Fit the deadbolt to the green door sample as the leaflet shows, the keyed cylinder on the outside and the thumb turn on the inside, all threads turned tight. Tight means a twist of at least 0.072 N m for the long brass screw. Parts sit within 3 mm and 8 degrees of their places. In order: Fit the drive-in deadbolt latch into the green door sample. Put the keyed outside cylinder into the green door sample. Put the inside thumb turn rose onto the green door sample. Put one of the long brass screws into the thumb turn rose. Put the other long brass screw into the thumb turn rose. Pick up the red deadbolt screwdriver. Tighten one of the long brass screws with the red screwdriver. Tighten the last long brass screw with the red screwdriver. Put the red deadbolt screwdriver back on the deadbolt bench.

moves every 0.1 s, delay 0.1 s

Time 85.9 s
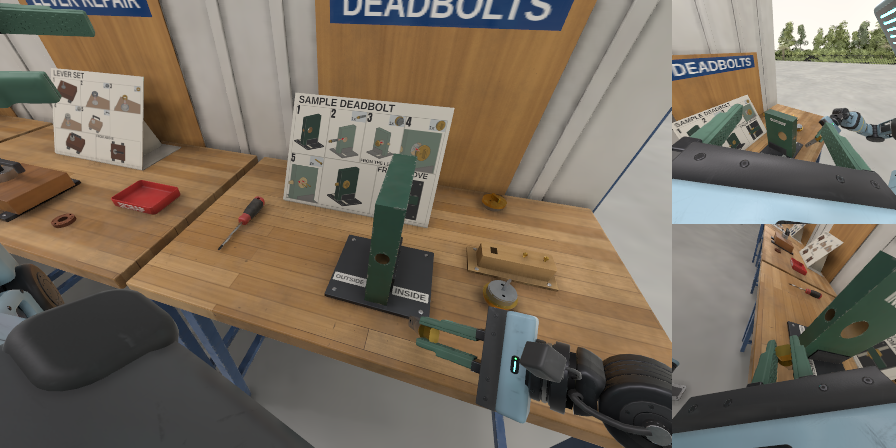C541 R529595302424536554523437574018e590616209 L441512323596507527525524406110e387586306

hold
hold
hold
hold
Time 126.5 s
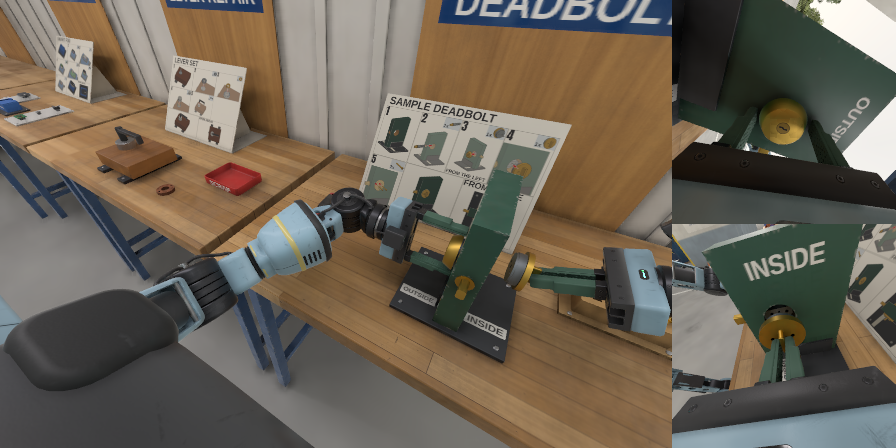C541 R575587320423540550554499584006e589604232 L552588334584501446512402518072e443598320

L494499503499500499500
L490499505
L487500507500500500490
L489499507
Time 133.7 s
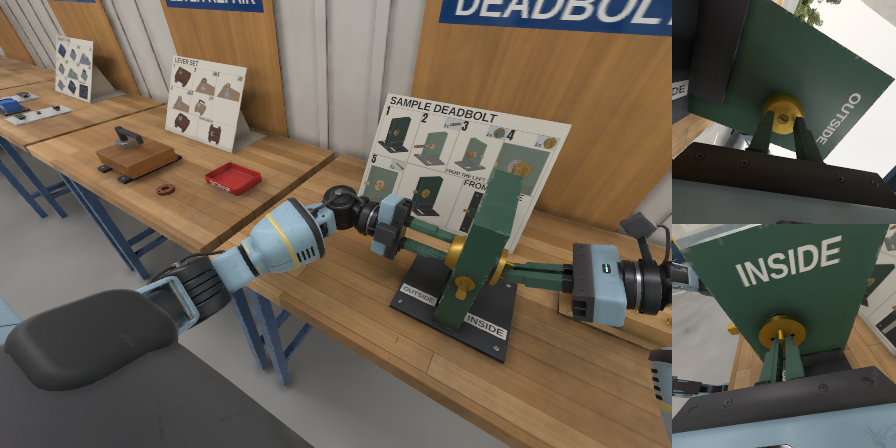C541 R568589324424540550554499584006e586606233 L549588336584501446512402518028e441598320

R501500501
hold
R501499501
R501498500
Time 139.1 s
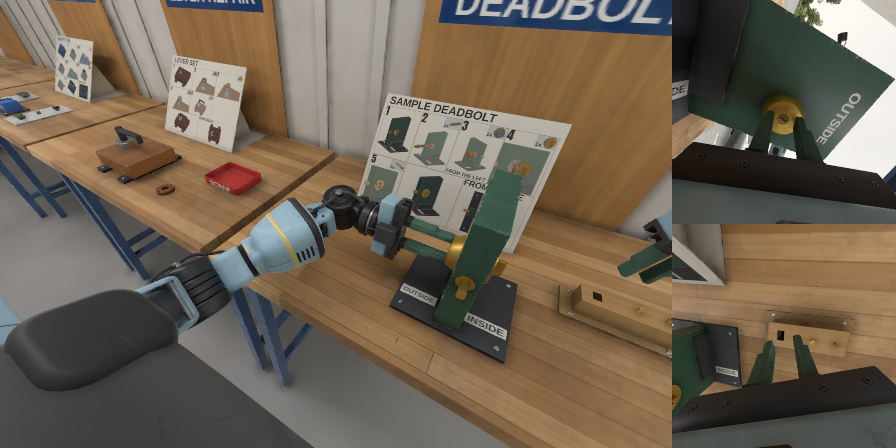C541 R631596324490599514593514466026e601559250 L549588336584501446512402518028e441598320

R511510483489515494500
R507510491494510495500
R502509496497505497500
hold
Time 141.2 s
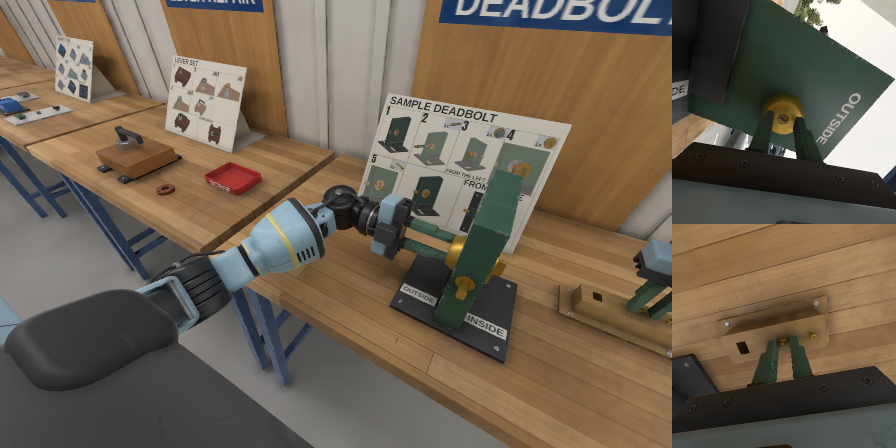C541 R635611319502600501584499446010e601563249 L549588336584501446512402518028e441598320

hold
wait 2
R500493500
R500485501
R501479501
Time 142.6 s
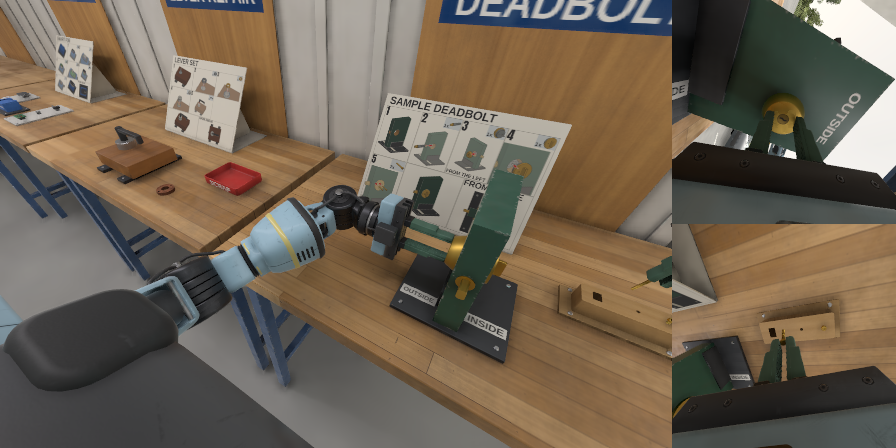C541 R631593325483595526583528453008e606563244 L549588336584501446512402518028e441598320

R487502515520495513500
R483501513520495514500e498527491
R480501509518494514500e495528492
R476499504516494515500
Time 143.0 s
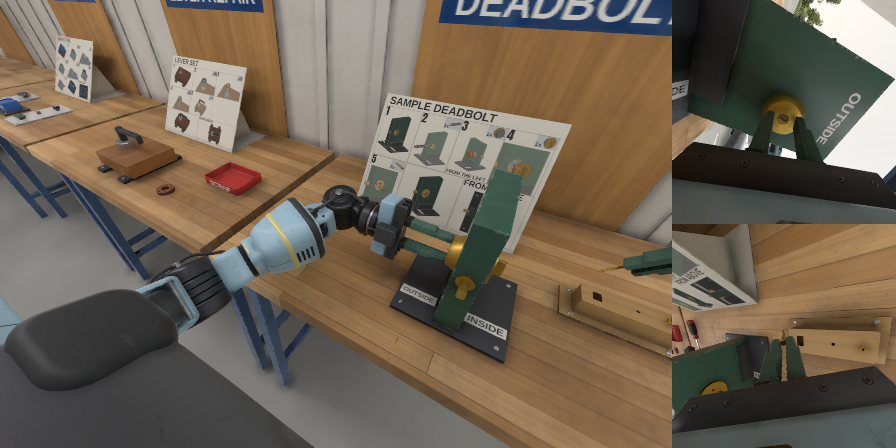C541 R625594331463578550578556471008e606574240 L549588337584501446512402518028e441598320

R472496499515493517500
R467492492512493519500
R463489486508493521500
R460486480505493523500
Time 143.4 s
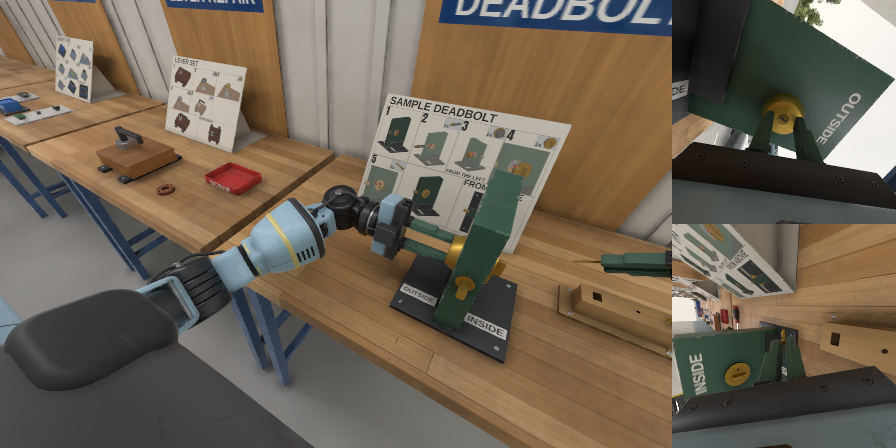C541 R612591329440555559563577492008e603587235 L549588336584501446512402518028e441598320

R456483475503494525500
R454481472500496526500e477538487
R452480473498496526500
R455483478499497524500
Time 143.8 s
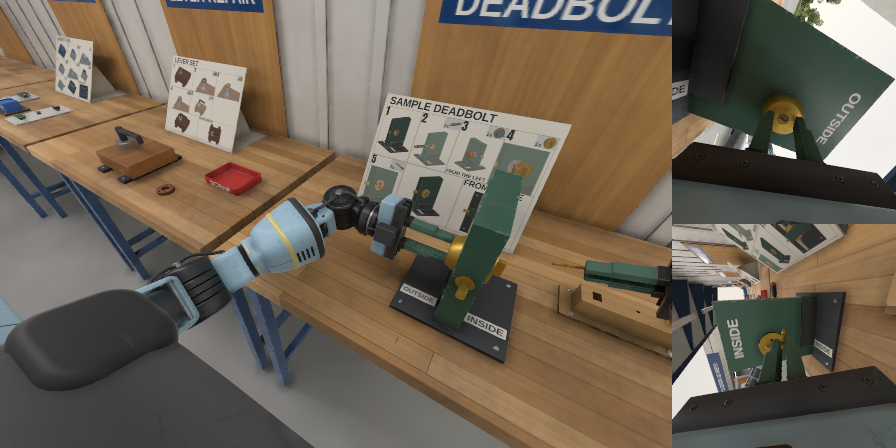C541 R595585320423530556535593498008e597599231 L549588336584501446512402518028e441598320

R459487485500498522500
R469493494501499516500
R479498500502500511500
R490500502501500506500
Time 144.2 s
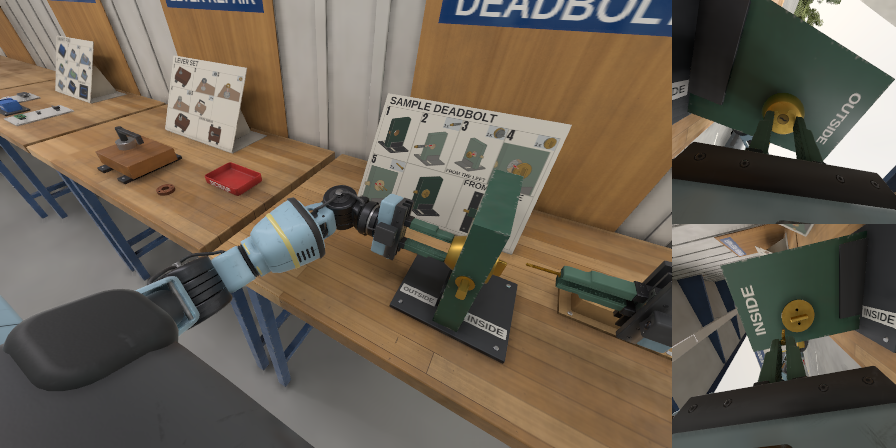C541 R578579314416505554505600499008e585611227 L549588337584501446512402518028e441598320

hold
hold
hold
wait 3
R499505500
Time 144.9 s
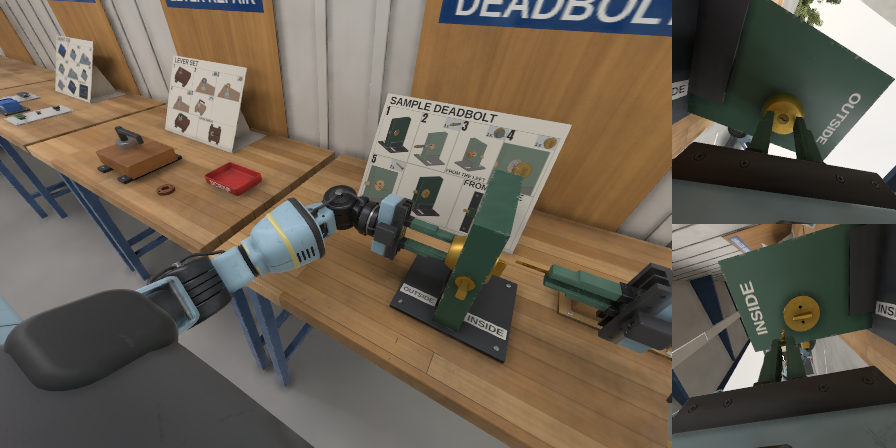C541 R575579314416500554500600500008e582612227 L549588336584501446512402518028e441598320

R498510500
R496516501501500499500e492505499
R495518502
R494516503
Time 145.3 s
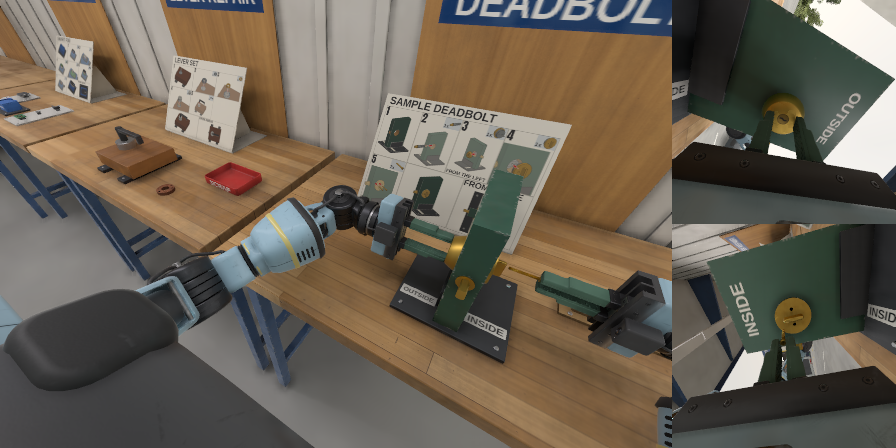C541 R574584315416500554501600501008e580614226 L549588336584501446512402518028e441598320

R494512504
R494506503
R496502502
hold
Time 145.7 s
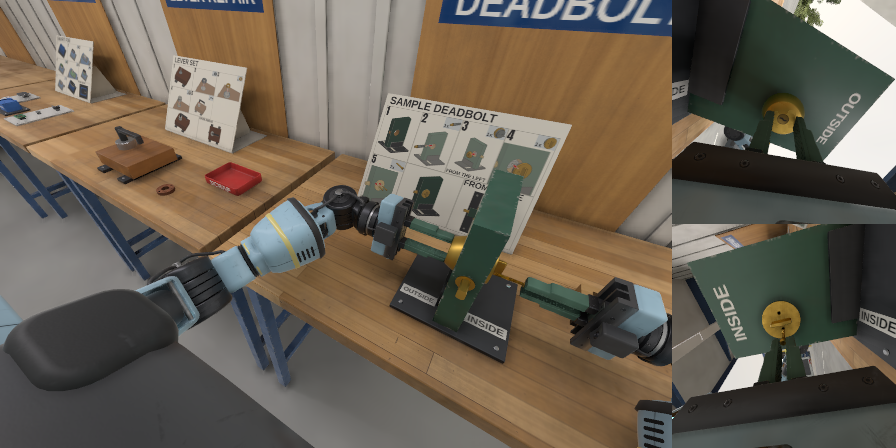C541 R571588316416500554501600501008e578615226 L549588336584501446512402518028e441598320

R500500501
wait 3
R500500500
R499500500
R498500501
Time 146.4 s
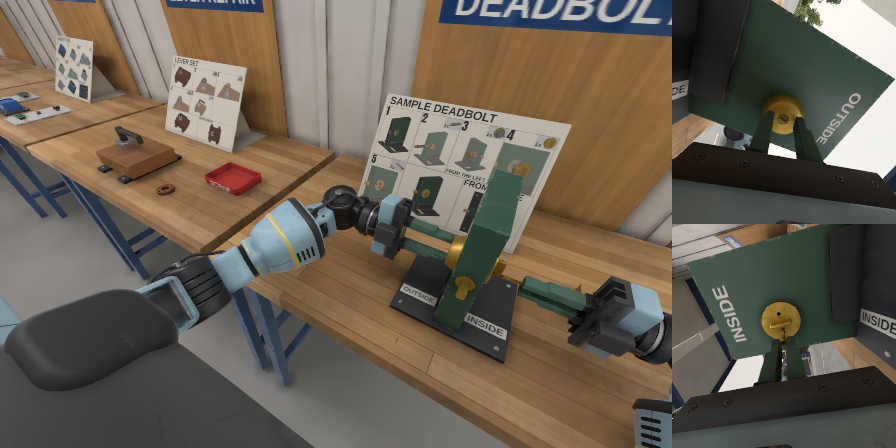C541 R571588317416500554501600501008e577615226 L549588336584501446512402518028e441598320

R498500501
R498500501
R498500501
R497500502
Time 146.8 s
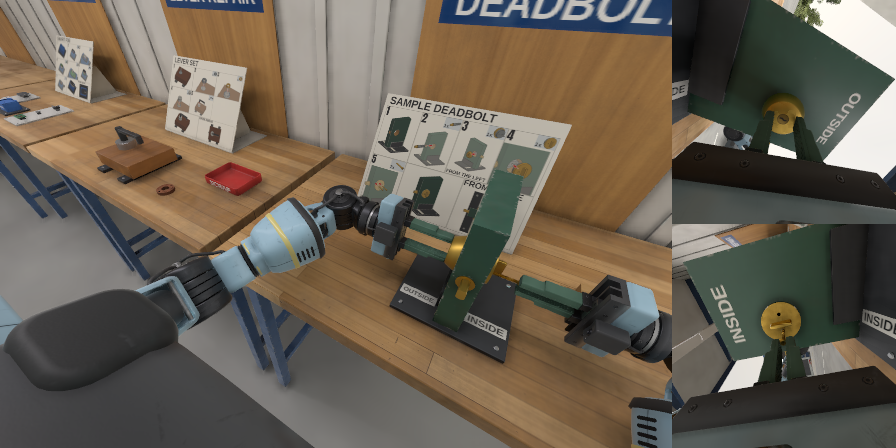C541 R570588317416500554501600501008e577615226 L549588336584501446512402518028e441598320

R496500502
R496500503
R496501503
R496500503
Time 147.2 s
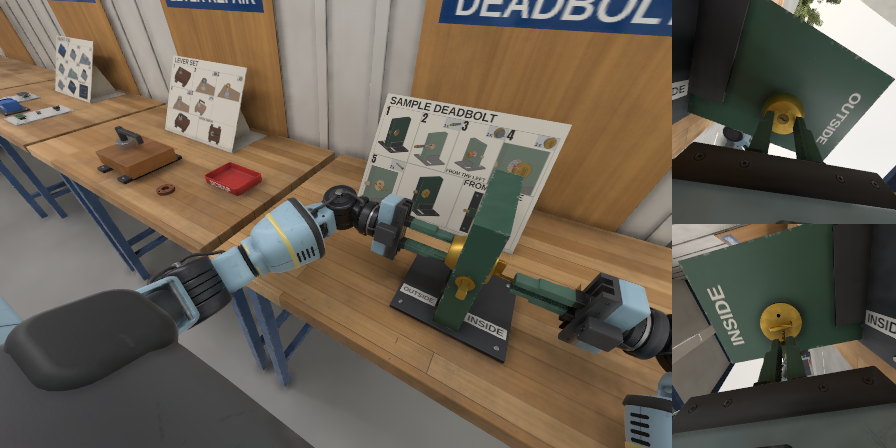C541 R568588318416500554501600501008e576615227 L549588336584501446512402518028e441598320

R496500502
R496500502
R496500502
R496500503
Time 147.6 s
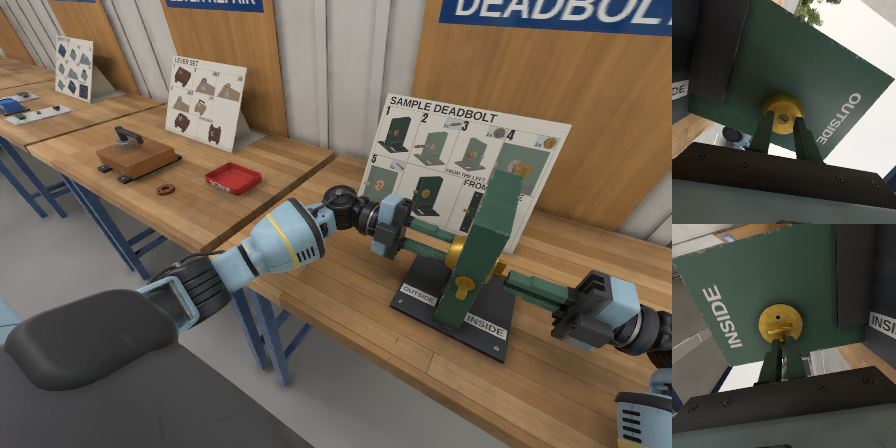C541 R566588320416500554501600501008e575615227 L549588336584501446512402518028e441598320

R496500503
R496500503
R495500502
R495500502
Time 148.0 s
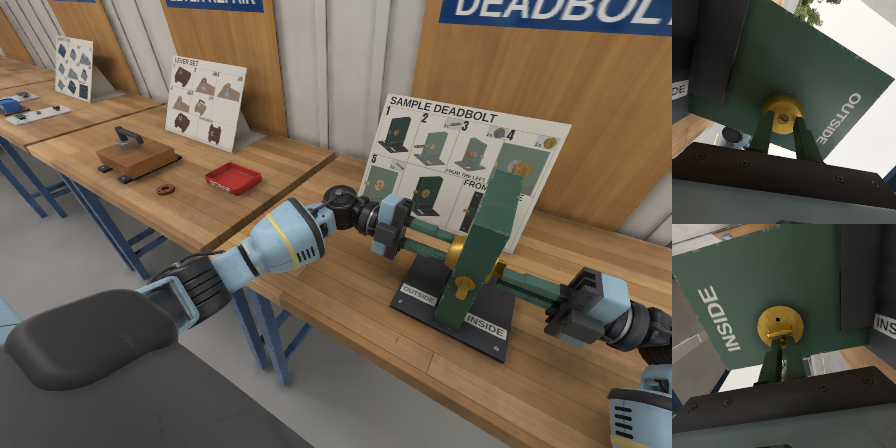C541 R564588321416500554501600501008e574615228 L549588336584501446512402518028e441598320

R496500503
R497500502
R498500502
R500500500 L500500500
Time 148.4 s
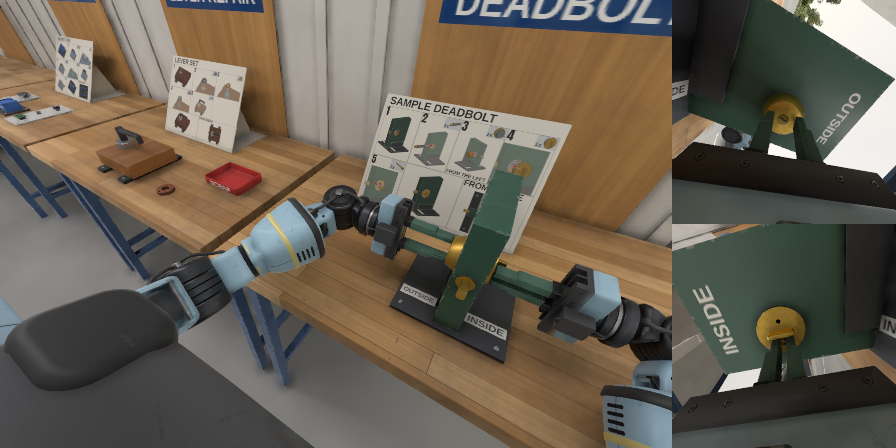C541 R562588322416500554501600501008e573615229 L549588336584501446512402518028e441598320

hold
L501500500
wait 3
R501500500500500500512
R501501500
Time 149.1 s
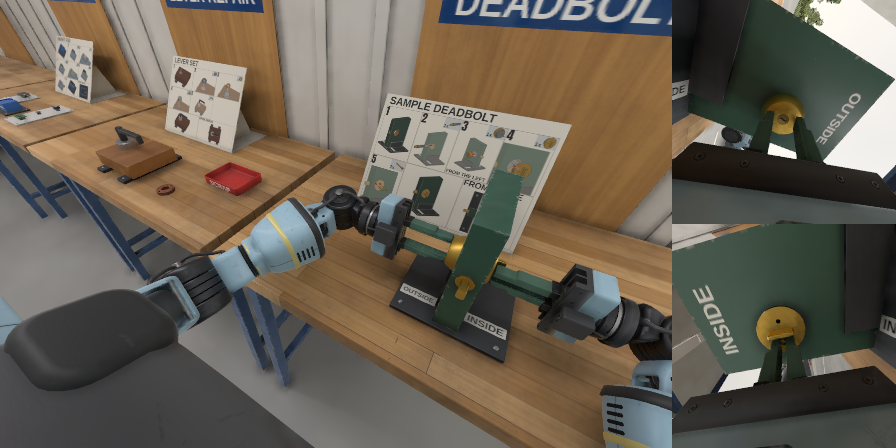C541 R562588322416500554501600501008e573615229 L549588337584501446512402518028e441598320

hold
hold
R501500499
R506500496
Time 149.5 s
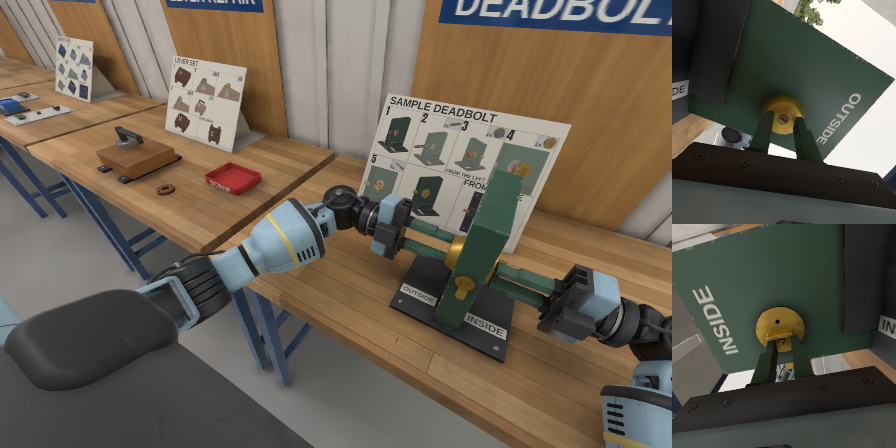C541 R562588322416500554501600501020e574615228 L549588337584501446512402518028e441598320

R512500492
R518500489
R521500488499500498500
R528504493498500491500
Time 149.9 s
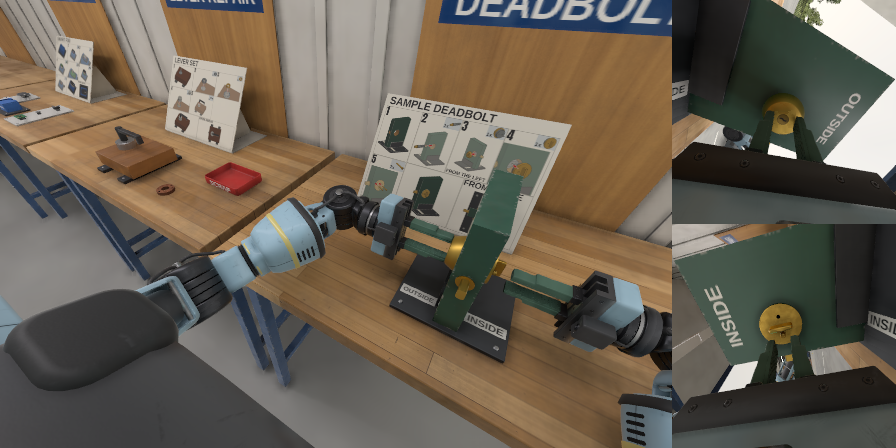C541 R569589318416502554502600500020e578615226 L549588337584501446512402518028e441598320

R534509502497499483506
R538514515498499477500
R541516526500500475500e530463522
R542516530500501475500e524461523
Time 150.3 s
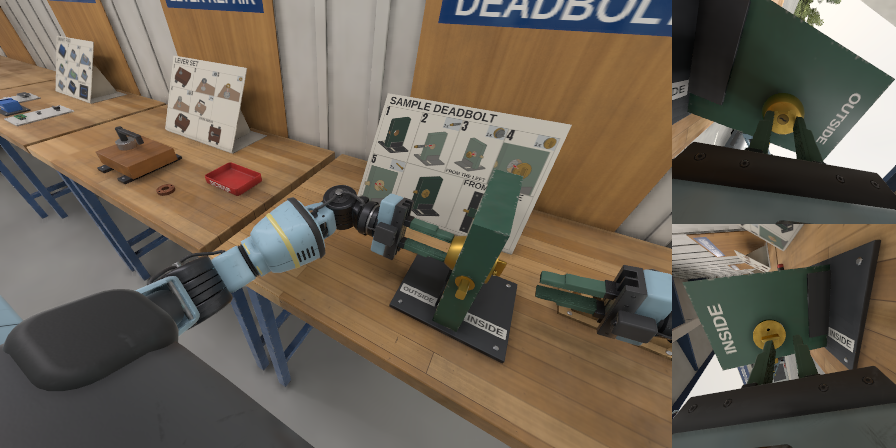C541 R583593322419525553528596498026e589607228 L549588337584501446512402518028e441598320

R542514528499503474500e521462521
R544511523496505475500
R544507517493506477500
R544503508490506479500
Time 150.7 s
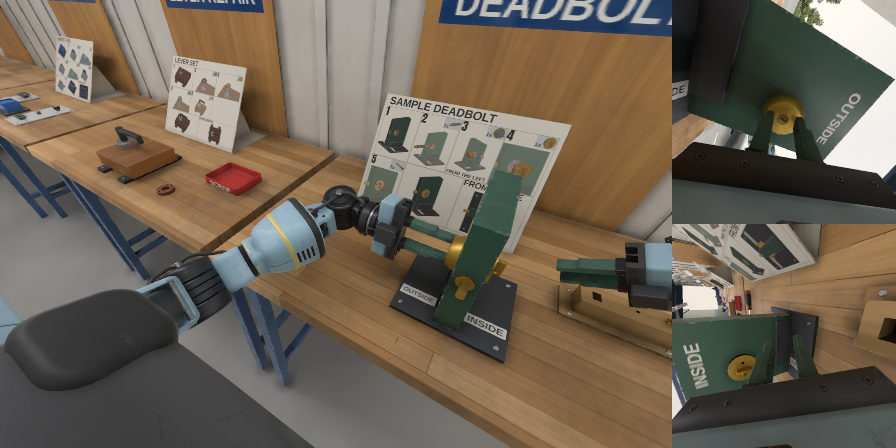C541 R602598332436554555560579492026e598591237 L549588337584500446512402518028e441598320

R543500500488507480500
R541497492486507482500
R539495486483507483500
R537494482482506484500
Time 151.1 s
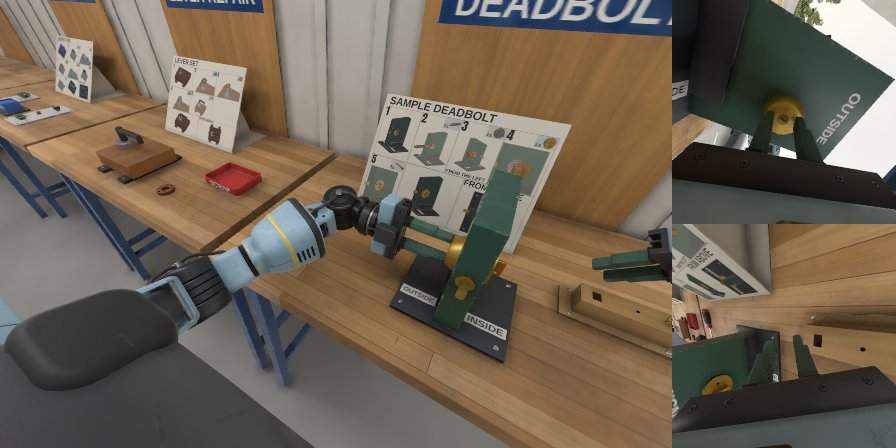C541 R622598330463582544579553469026e605573241 L549588337584500446512402518028e441598320

R536494478481506485500
R533496476480505487500
R530497476481504487500
R525501478482503487500
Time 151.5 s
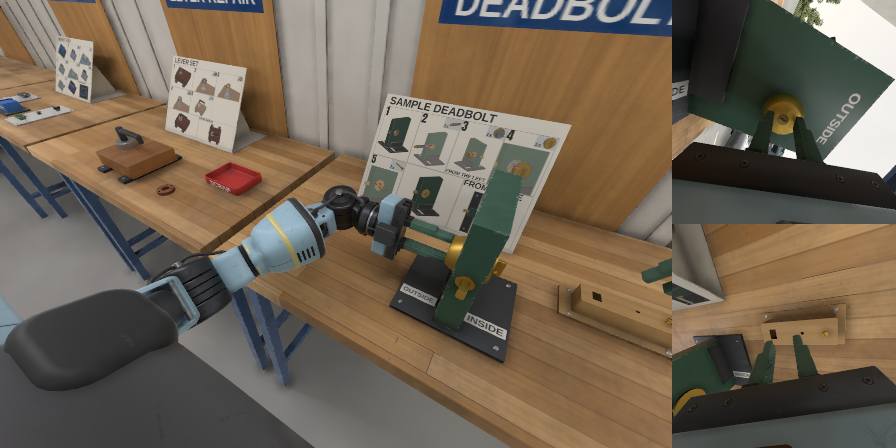C541 R636596321481595524584528453026e607562243 L549588337584500446512402518028e441598320

R520506481484503488500
R513510487488502490500
R508512493492500492500
R504508497496500495500
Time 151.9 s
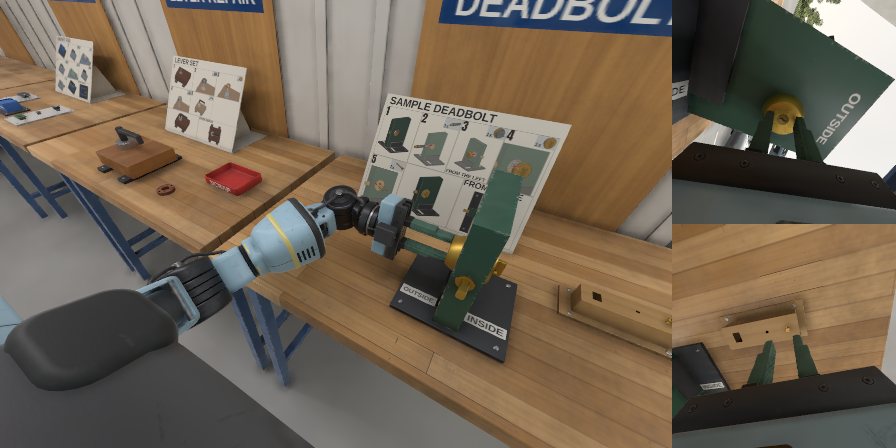C541 R643600314499600502585502447026e604555248 L549588337584500446512402518028e441598320

hold
hold
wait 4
R499501501
hold
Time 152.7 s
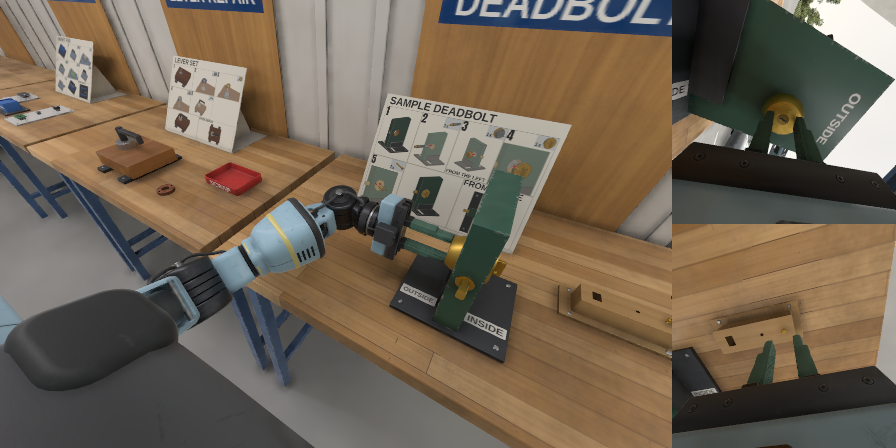C541 R644600314501600501584500446026e604556248 L549588337584501446512402518028e441598320

hold
hold
R501507500499500500500
R501515500
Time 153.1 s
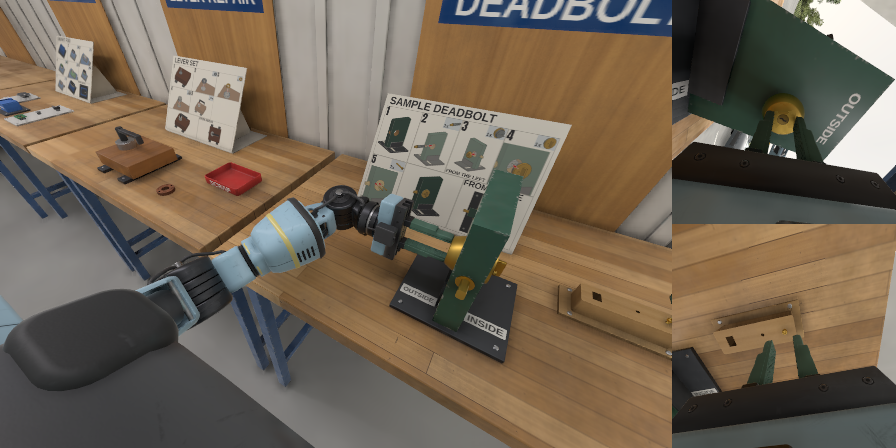C541 R644601314501600501584500446026e604556248 L549588337584501446512402518028e441598320

R500521501
R500522501
R500518501
R500512501
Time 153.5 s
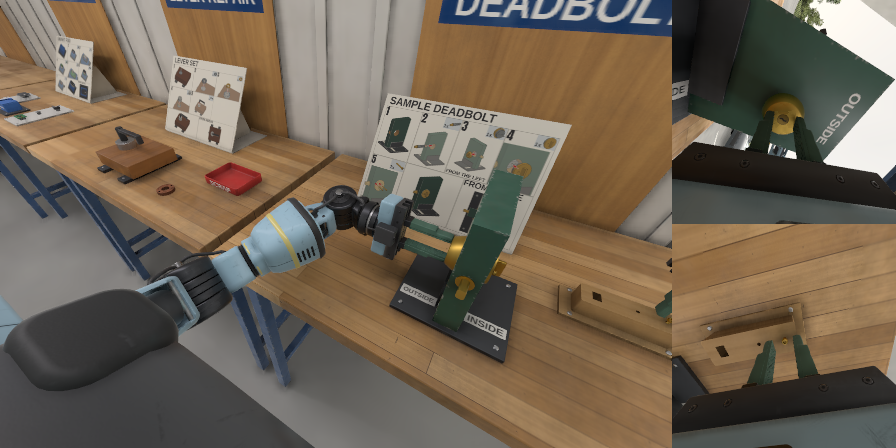C541 R644609314501600500584500446026e602557249 L549588337584500446512402518028e441598320

R501506500
hold
hold
R500500500500500500474
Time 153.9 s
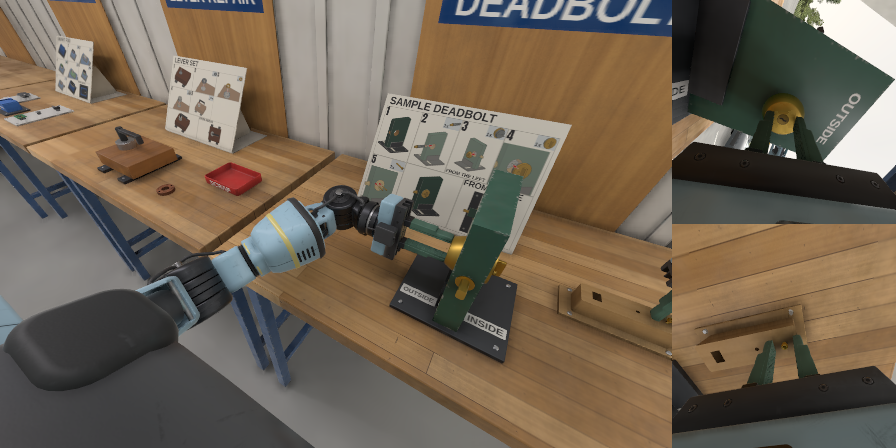C541 R644612315501600500584500446026e601558250 L549588337584501446512402518028e441598320

hold
hold
hold
hold
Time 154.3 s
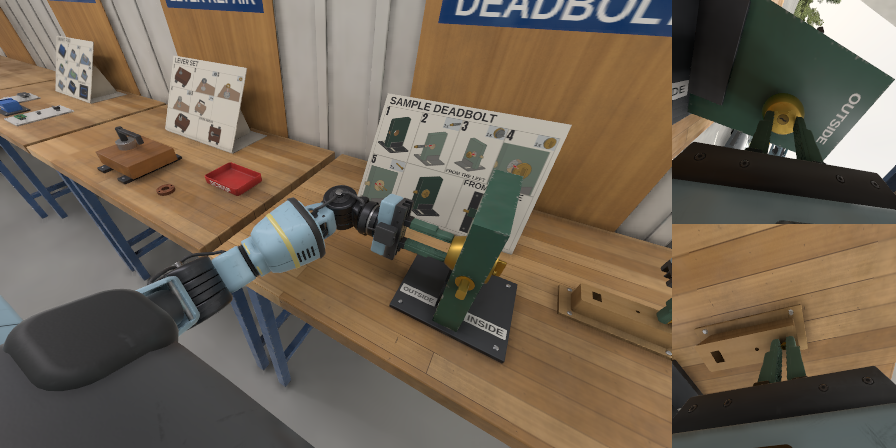C541 R644612315501600500584500446008e601558250 L549588337584501446512402518028e441598320

hold
R500492500
R500484500
R500478500
R500476500500500501500
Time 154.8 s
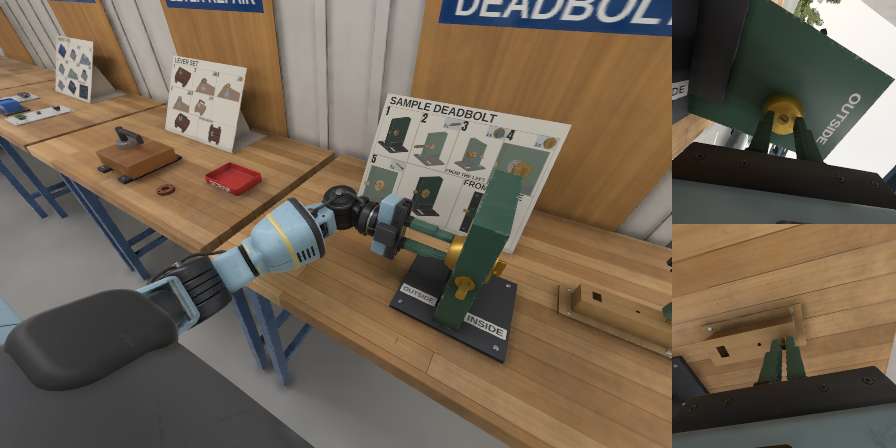C541 R644606315501600501584500446008e602556249 L549588337584501446512402518028e441598320

R499473501502500503500
R496474503506500506500
R491480505511499508500e516516483
R487487507515499509500
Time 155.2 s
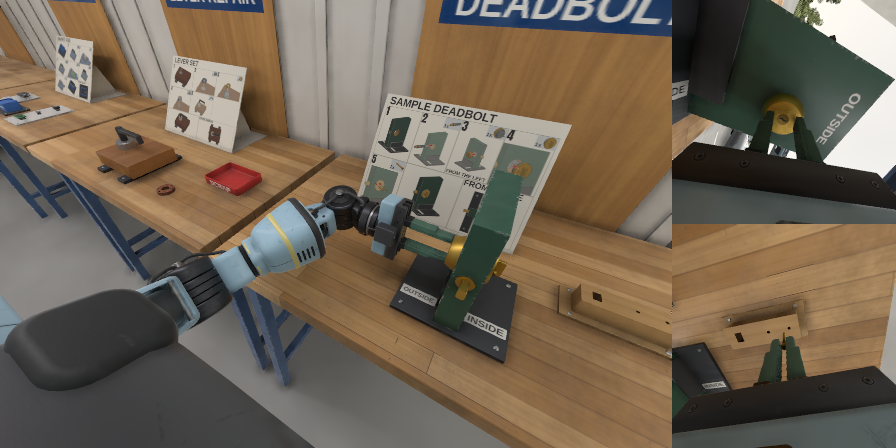C541 R642596316495600507584508447008e603552249 L549588337584500446512402518028e441598320

R484493508518498510500
R480494509521497510500
R477496509522496511500
R475497509523495511500
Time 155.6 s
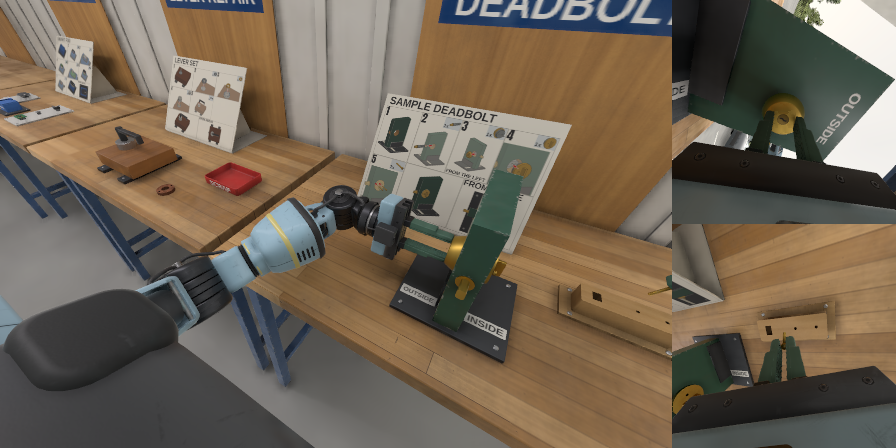C541 R635592319481592534584533456008e610566238 L549588337584501446512402518028e441598320

R472498509523495511500
R471498508522494512500
R469496506520492514500
R467495504518491514500e486529494
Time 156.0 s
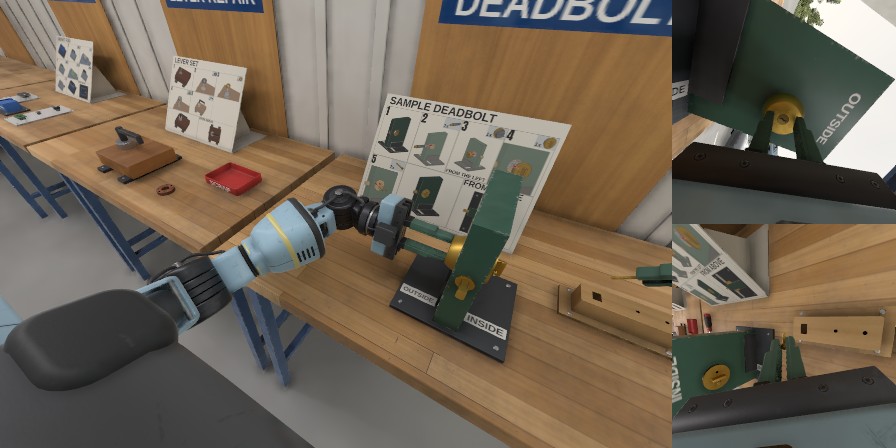C541 R622591323463572559579558479008e610582229 L549588337584501446512402518028e441598320

R465494501515491516500
R463492499511490519500
R463489496506491521500
R462488493502491523500
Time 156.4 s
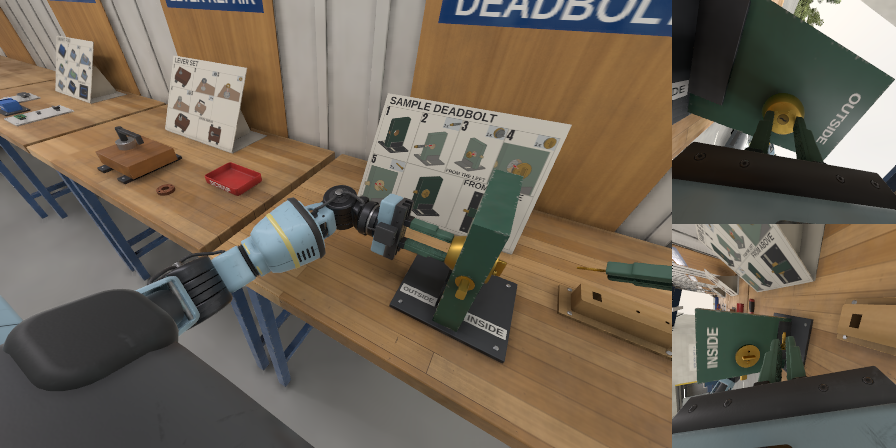C541 R607587323439547564562578503008e604593228 L549588337584501446512402518028e441598320

R462486491497492526500
R463484491493494528500
R464486494493496527500e477518505
R467490498494498525500e474520504
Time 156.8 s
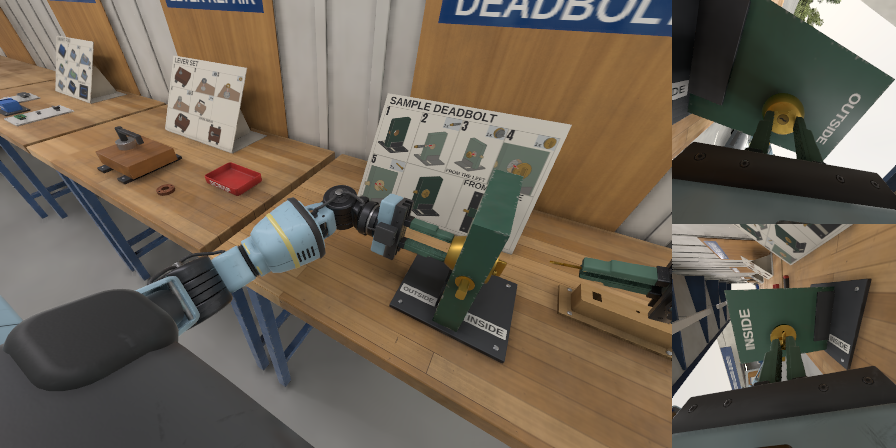C541 R589581319418518555523597502008e594602230 L549588337584501446512402518028e441598320

R472494502497499520500e475517503
R479498505500500513500
R488500505501500507500
R495501502501500503500
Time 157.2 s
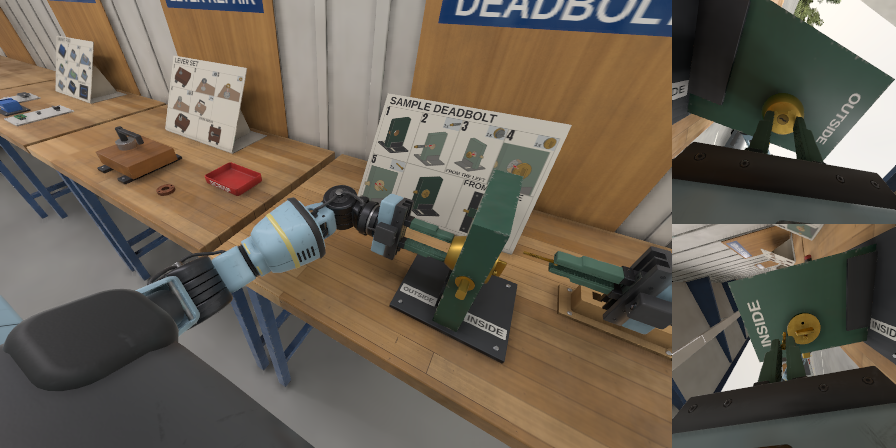C541 R579579321416501554501600500008e586607231 L549588337584500446512402518028e441598320

hold
hold
hold
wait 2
R500505501
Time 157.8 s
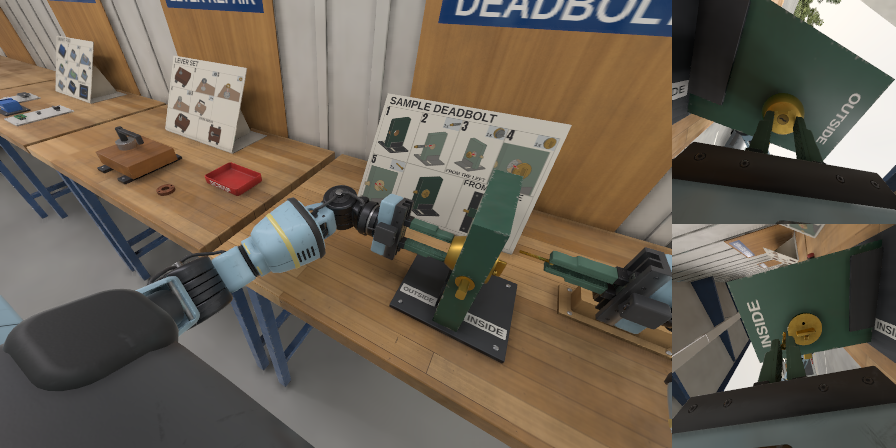C541 R579579321416500554500600501008e585607231 L549588337584500446512402518028e441598320

R499510501
R497515502500500499500
R496518503
R495516504
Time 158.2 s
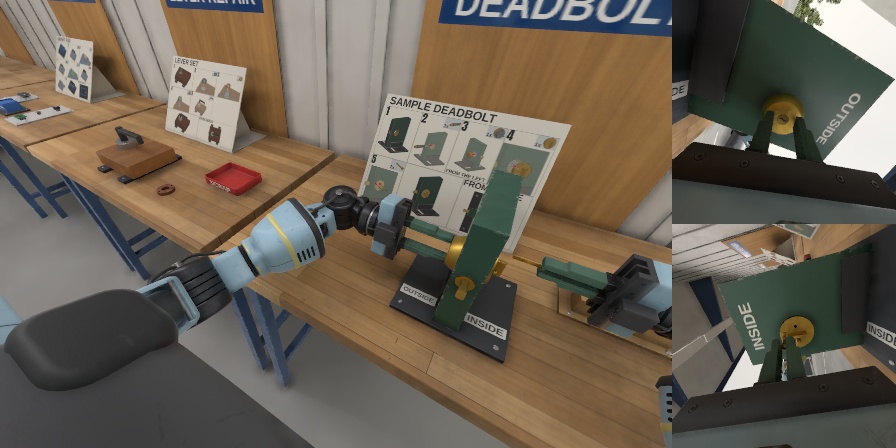C541 R578584322416501554501600501008e585608230 L549588337584500446512402518028e441598320

R494512504
R494506503
R496502502
R498500501
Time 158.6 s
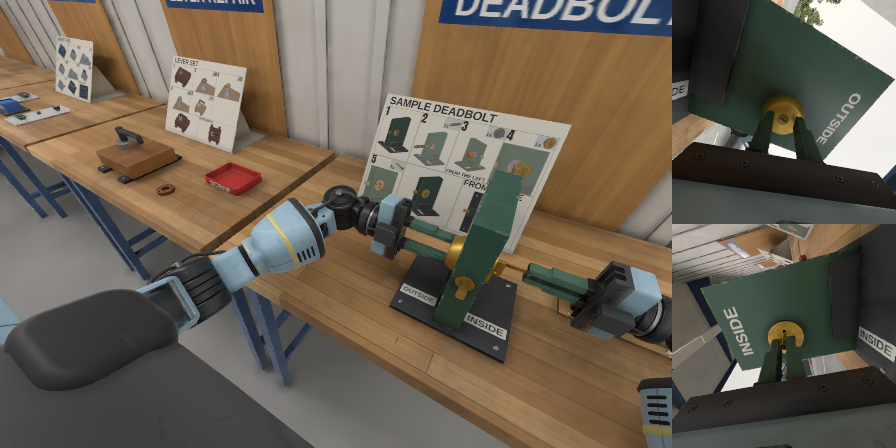C541 R576588323416501554501600501008e583610230 L549588337584500446512402518028e441598320

hold
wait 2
R500500501
R499500501
R498500501
